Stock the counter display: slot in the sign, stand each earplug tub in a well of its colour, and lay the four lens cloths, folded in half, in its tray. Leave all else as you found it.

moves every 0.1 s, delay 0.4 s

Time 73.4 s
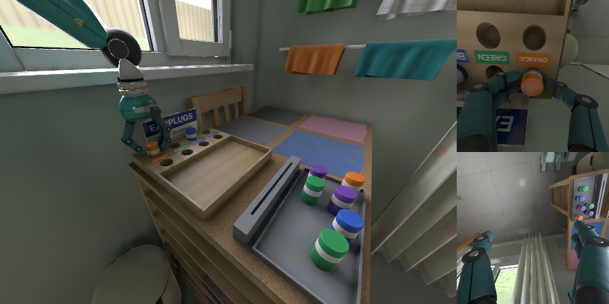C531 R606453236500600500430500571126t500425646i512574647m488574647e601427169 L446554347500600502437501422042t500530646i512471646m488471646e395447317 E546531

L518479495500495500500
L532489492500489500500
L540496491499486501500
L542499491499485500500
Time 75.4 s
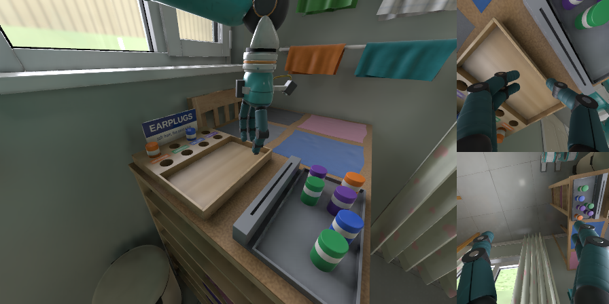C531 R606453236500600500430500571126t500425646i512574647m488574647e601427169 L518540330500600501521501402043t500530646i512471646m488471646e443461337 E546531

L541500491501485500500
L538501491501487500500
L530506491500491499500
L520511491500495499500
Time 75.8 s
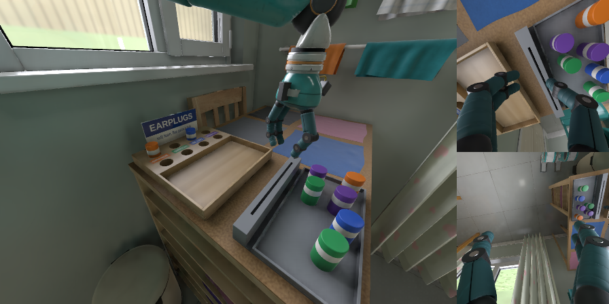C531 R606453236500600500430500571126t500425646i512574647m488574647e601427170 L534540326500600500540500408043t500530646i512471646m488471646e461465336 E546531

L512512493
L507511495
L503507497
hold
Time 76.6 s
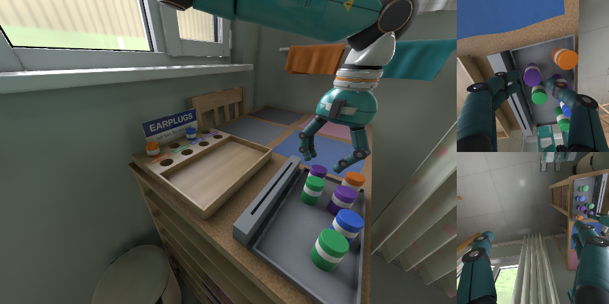C531 R606453236500600500430500571126t500425646i512574647m488574647e601427170 L554546320500600500558500419043t500530646i512471646m488471646e481471329 E546531

hold
L499502499
L499506499
L499509499
L499511499
L499512499
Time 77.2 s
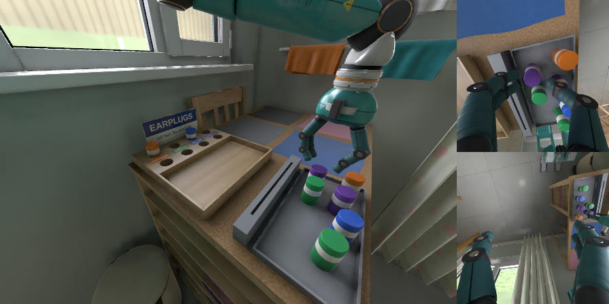C531 R606453236500600500430500571126t500425646i512574647m488574647e601427170 L555546320500600500559500419043t500530646i512471646m488471646e481471329 E546531

L499511499
L500508500
L500505500
hold
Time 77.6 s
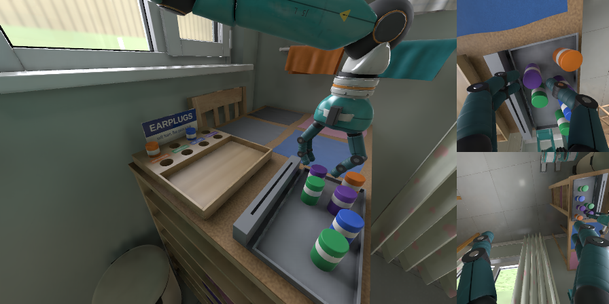C531 R606453236500600500430500571126t500425646i512574647m488574647e601427170 L554549319500600500559500419043t500530646i512471646m488471646e481473329 E546531

hold
hold
Lt500495500i500504501m500504501
hold
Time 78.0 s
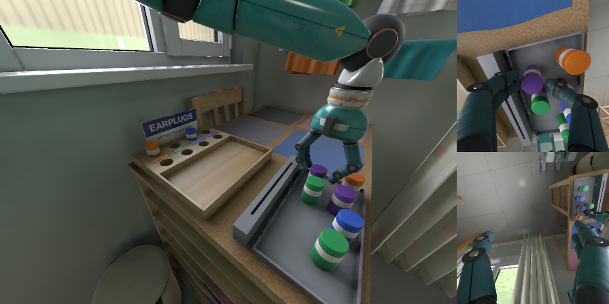C531 R606453236500600500430500571126t500425646i512574647m488574647e601427170 L554553319500600500559500419043t500530646i512471646m488471646e481475329 E546531

Lt500494500i500505500m500505500
Lt500495500i500506500m500506500
Lt500495500i500506500m500506500
Lt500495500i500505500m500506500
Lt500498499i500502499m500502499
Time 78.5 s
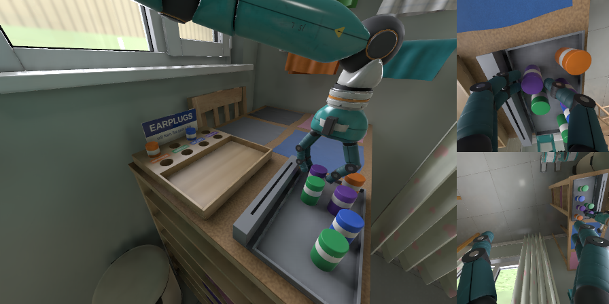C531 R606453236500600500430500571126t500425646i512574647m488574647e601427170 L554553319500600500559500419035t500526646i512474647m488474647e481475329 E546531

Lt500494498i500504498m500504498
Lt500490496i500507497m500507497
Lt500489496
Li500507498m500507498
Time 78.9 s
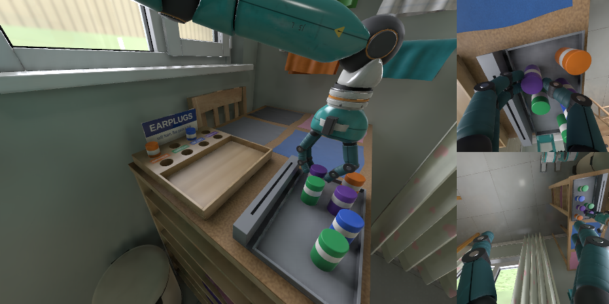C531 R606453236500600500430500571126t500425646i512574647m488574647e601427170 L554553319500600500559500419028t500523646i512478647m488478647e481475329 E546531

hold
hold
L501493500
L501485500
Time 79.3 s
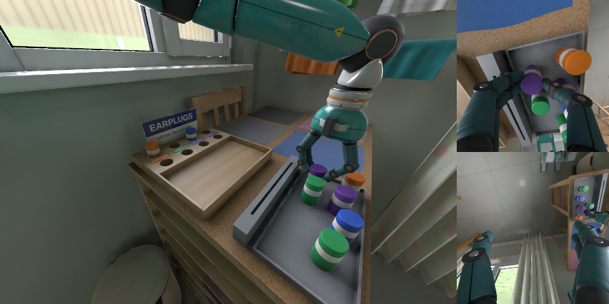C531 R606453236500600500430500571126t500425646i512574647m488574647e601427170 L554553319500600500559500419026t500522645i512478646m488479646e481475329 E546531

L500477500
L498473501500501500500
L491472508500504500500
L484476515500508500500
L477487521500511500500
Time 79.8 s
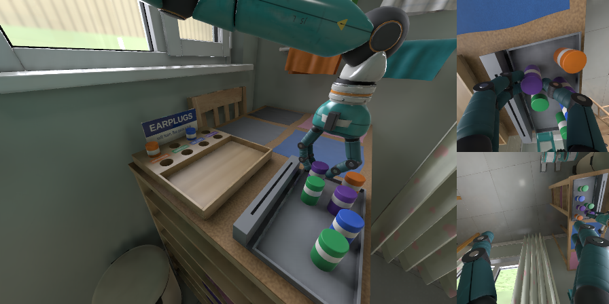C531 R606453236500600500430500571126t500425646i512574647m488574647e601427170 L554550319500600500559500419026t500522645i512478646m488479646e481473329 E546531

L471496526500514501500
L469500528500515501500
L470501528499515500500
L470501527499514500500e471494506
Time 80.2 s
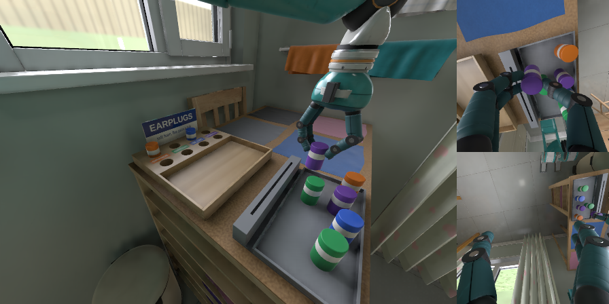C531 R606453236500600500430500571126t500425646i512574647m488574647e601427170 L550539323501600500554500416026t500522645i512478646m488479646e476467332 E546531

L470501527500514500500
L470500528500515500500
L469501528500515501500
L469500528500514500500
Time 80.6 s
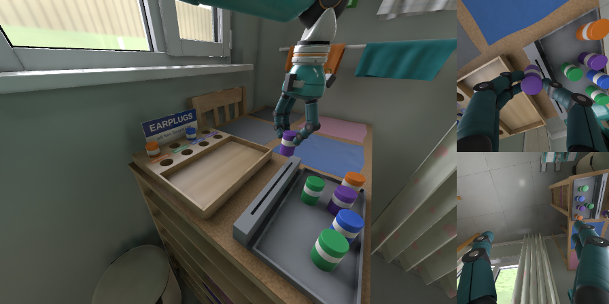C531 R606453236500600500430500571126t500425646i512574647m488574647e601427169 L537538334500600500534500406026t500522645i512479646m488479646e463465336 E546531

L470500527500514500500
L470500528501515500500
L471501528501515500500
L470501528500514500500
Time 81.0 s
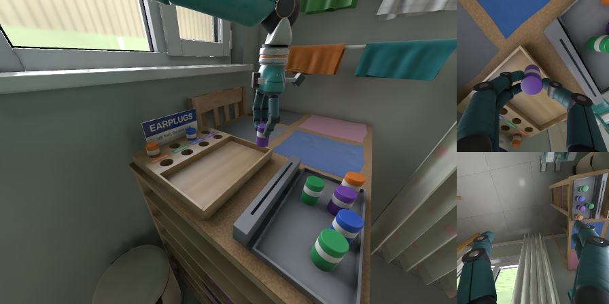C531 R606453236500600500430500571126t500425646i512574647m488574647e601427170 L524538347500600500512500401026t500522645i512478646m488479646e450463337 E546531

L470501527500514500500
L470500528500515500500
L470500528500515501500
L470500528500514501500
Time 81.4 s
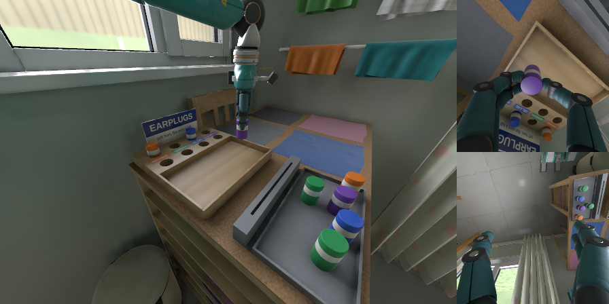C531 R606453236500600500430500571126t500425646i512574647m488574647e601427169 L510538359500600501490501401026t500522645i512478646m488479646e440462337 E546531

L470501528500514500500
L471502526501515500500
L473504524501513500500
L479510519500508500500e498502500
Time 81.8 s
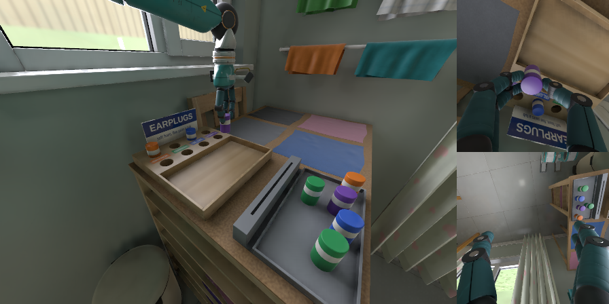C531 R606453236500600500430500571126t500425646i512574647m488574647e601427169 L499539370500600500471500404026t500522645i512478646m488479646e432462336 E546531

L486515513
L492514509
L494510506
L497505503
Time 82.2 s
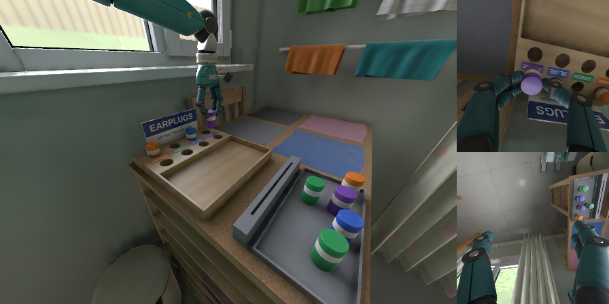C531 R606453236500600500430500571126t500425646i512574647m488574647e601427169 L486539382500600500451500413026t500522645i512478646m488479646e428463335 E546531

hold
hold
L499501499501500500500
L499501498
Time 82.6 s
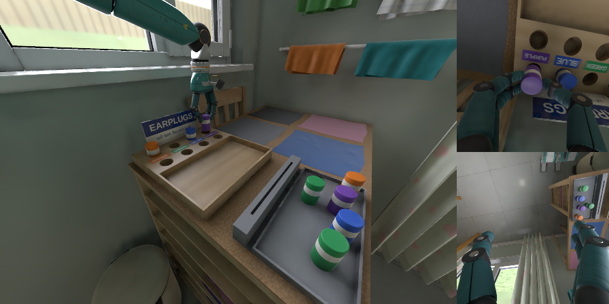C531 R606453236500600500430500571126t500425646i512574647m488574647e601427170 L479545387500600500447500415026t500522645i512478646m488479646e429465336 E546531

L499501498
L500502499
L500504500
L500505500
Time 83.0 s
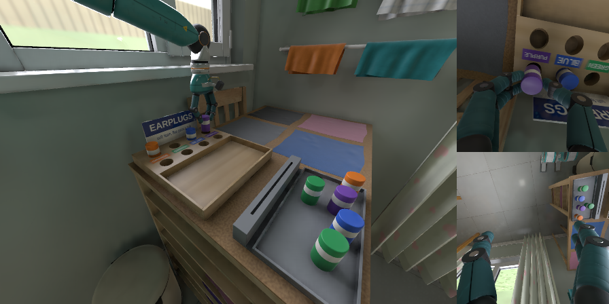C531 R606453236500600500430500571126t500425646i512574647m488574647e601427170 L479546388500600501447501415026t500522645i512478646m488479646e428465336 E546531

L500504500
L500504500
L500505500
L500504501
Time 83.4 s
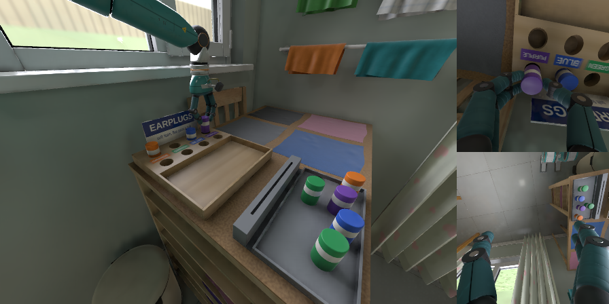C531 R606453236500600500430500571126t500425646i512574647m488574647e601427170 L479546387500600501447501415026t500522645i512478646m488479646e428465336 E546531

hold
hold
hold
L500502500
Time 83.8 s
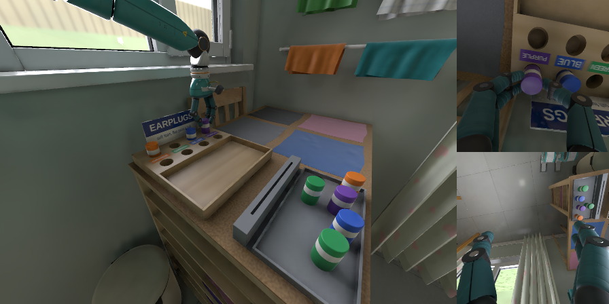C531 R606453236500600500430500571126t500425646i512574647m488574647e601427170 L479549387500600501447501415026t500522645i512478646m488479646e428466336 E546531

L500505500
L500506500
L500506500
L500505500
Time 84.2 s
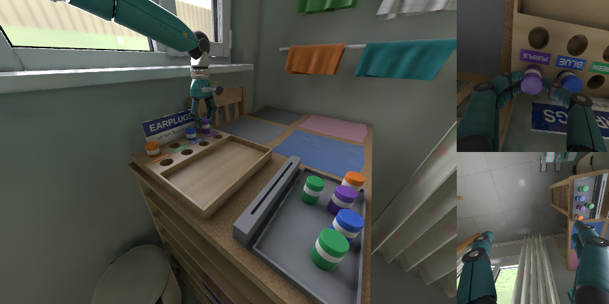C531 R606453236500600500430500571126t500425646i512574647m488574647e601427170 L479549387500600501447501415026t500522645i512478646m488479646e428467336 E546531

L500505500
hold
hold
hold
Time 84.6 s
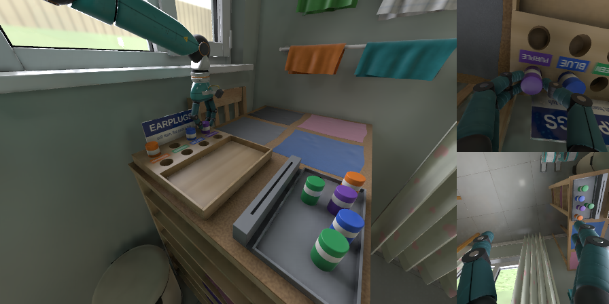C531 R606453236500600500430500571126t500425646i512574647m488574647e601427170 L479552387500600501447501415026t500522645i512478646m488479646e429468336 E546531

Lt500495499i500504499m500504499
Lt500501500i500501500m500501500
Lt500502500i500498500m500498500
Lt500502500i500497500m500497500
Lt500503500i500496500m500496500
Lt500506500i500494500m500494500
hold
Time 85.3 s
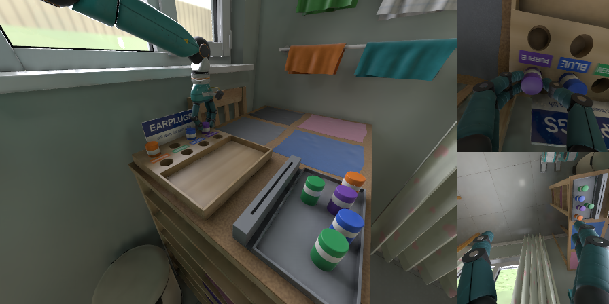C531 R606453236500600500430500571126t500425646i512574647m488574647e601427170 L479553387500600501447501415028t500523645i512478646m488478647e429468336 E546531

hold
Lt500502500
hold
hold
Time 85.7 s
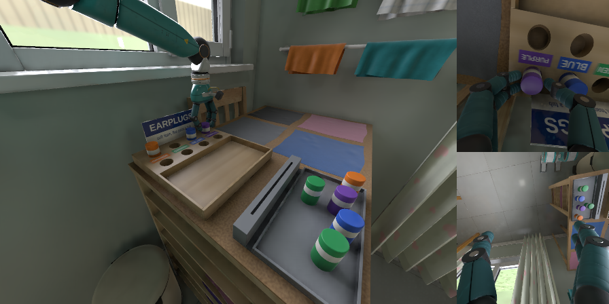C531 R606453236500600500430500571126t500425646i512574647m488574647e601427170 L479553387500600501447501415038t500528645i512473647m488473647e429468336 E546531

hold
L500492500
L500484500
L501475499
L503473495
L513479485
L523489474499500500500
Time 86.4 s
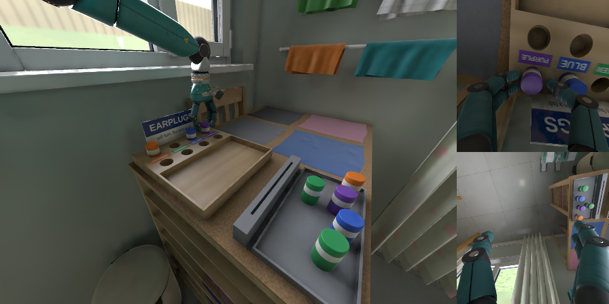C531 R606453236500600500430500571126t500425646i512574647m488574647e601427170 L479552387500600501447501415043t500530645i512471646m488471647e429468336 E546531

L528495468
L529499466
L529500467
L529500467e512498502
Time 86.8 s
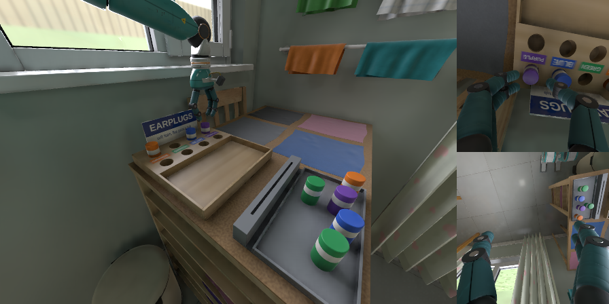C531 R606453236500600500430500571126t500425646i512574647m488574647e601427170 L481541384500600501447501415043t500530645i512471646m488471647e427463335 E546531

L529501467e514498502
L529501467
L528501466
L529500466
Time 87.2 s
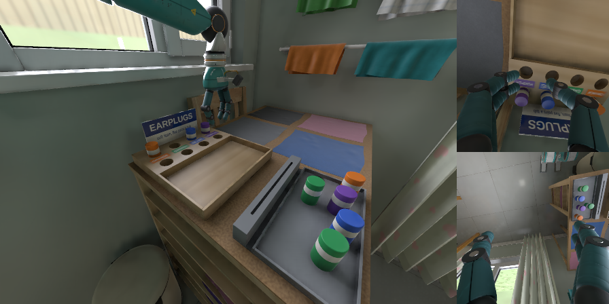C531 R606453236500600500430500571126t500425646i512574647m488574647e601427170 L494540370500600501447501415043t500530645i512471646m488471647e429462336 E546531

L529500467
L529501467
L529500468
L529500467
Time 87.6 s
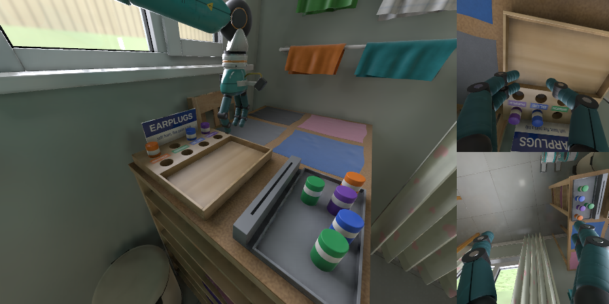C531 R606453236500600500430500571126t500425646i512574647m488574647e601427170 L505540357500600501447501415043t500530645i512471646m488471647e436462337 E546531

L529501467499500500500e529502498
L528501467
L529500467
L529500467
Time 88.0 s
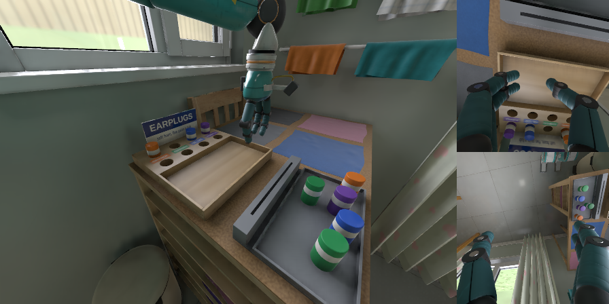C531 R606453236500600500430500571126t500425646i512574647m488574647e601427170 L520540340500600501447501415043t500530645i512471646m488471647e446464337 E546531

L527500469
L525501471
L521506476
L516511483
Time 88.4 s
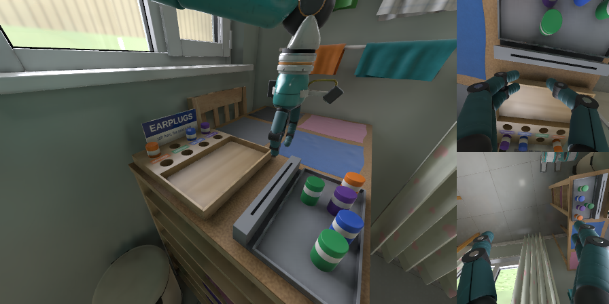C531 R606453236500600500430500571126t500425646i512574647m488574647e601427169 L533541325500600500447500415043t500530645i512471646m488471647e459466336 E546531

L511513490
L507511494
L503507497
hold
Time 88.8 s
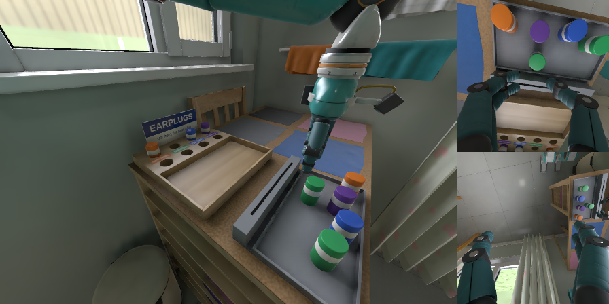C531 R606453236500600500430500571126t500425646i512574647m488574647e601427170 L544542313500600500447500415043t500530645i512471646m488471647e472468333 E546531

hold
hold
L500502499
L499505498
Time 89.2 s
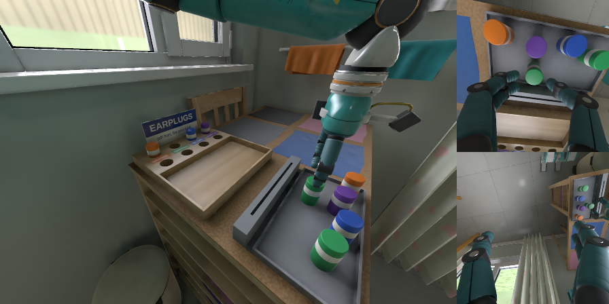C531 R606453236500600500430500571126t500425646i512574647m488574647e601427169 L547546310500600500447500415043t500530645i512471646m488471647e476471331 E546531

L499509497
L499511497
L499511499
L499510500
L500508500
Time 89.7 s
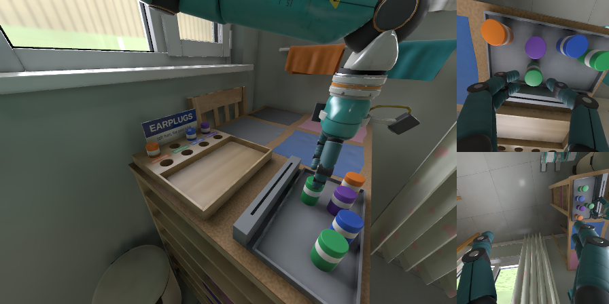C531 R606453236500600500430500571126t500425646i512574647m488574647e601427169 L547547309500600500447500415043t500530645i512471646m488471647e476472331 E546531

L500506500
hold
hold
hold
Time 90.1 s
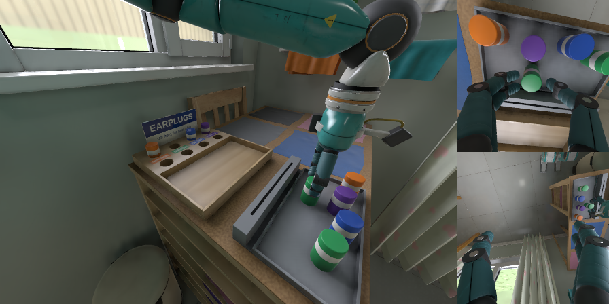C531 R606453236500600500430500571126t500425646i512574647m488574647e601427169 L547552308500600500447500415043t500530645i512471646m488471647e477475331 E546531

Lt500495500i500505500m500505500
hold
Lt500495500i500505500m500505500
Lt500495500i500505500m500505500
Lt500495500i500505500m500505500
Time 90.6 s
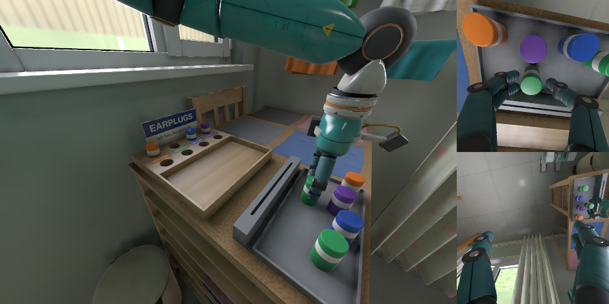C531 R606453236500600500430500571126t500425646i512574647m488574647e601427169 L547553308500600500447500415043t500530645i512471646m488471647e477476330 E546531

Lt500495500i500505500m500505500
Lt500501500i500505500m500500499
Lt500496499i500502499m500503499
Lt500492497i500504498m500506498
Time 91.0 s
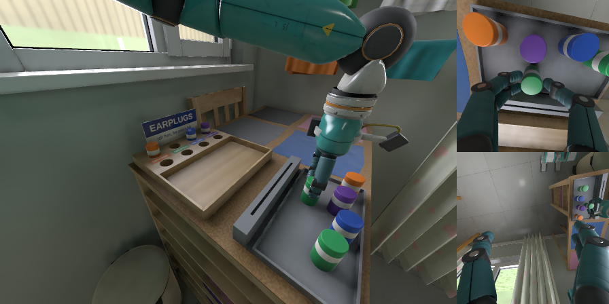C531 R606453236500600500430500571126t500425646i512574647m488574647e601427169 L547553308500600500447500415031t500524645i512476646m488477647e477476330 E546531

hold
hold
hold
L500493500i500505499
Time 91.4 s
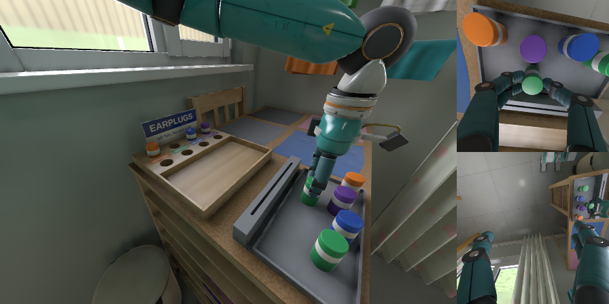C531 R606453236500600500430500571126t500425646i512574647m488574647e601427169 L547553308500600500447500415028t500524646i512479647m488478646e477476330 E546531

L500485500t500493498
L500476500
L498472501m500507499
L489472507t500492498
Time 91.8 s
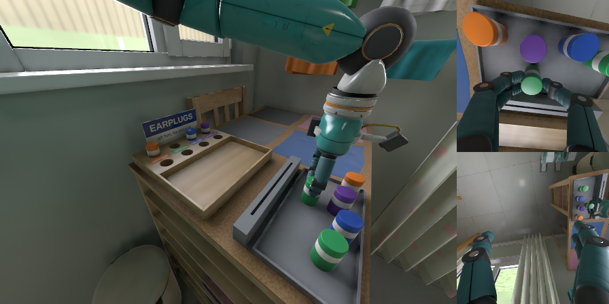C531 R606453236500600500430500571126t500425646i512574647m488574647e601427169 L547553308500600500447500415027t500522645i512479646m488478646e477476330 E546531

L479477513500501501500i500506498m500507498
L470487517
L466496519500502500500e464490510
L464501520t500491497e462492508
